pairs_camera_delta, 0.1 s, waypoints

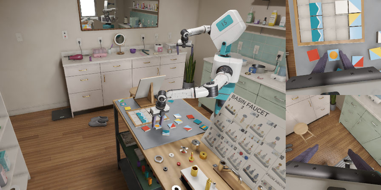R 430 -421 1994, 18 57 80, 93 18 -33, 128. L 102 216 1406, -9 81 58, 89 -20 42, 52. Base. Camera 850, 1 -89 -45

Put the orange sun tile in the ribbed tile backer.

R: position x=+0 y=+0 z=-1 rotation rx=-0.3 ry=-0.3 rz=-0.2 | L: position x=+0 y=-1 z=+0 rotation rx=-0.5 ry=+0.5 rz=+0.2 grip=-12 | base forward=+0 left=+0 turn_left=+0.0
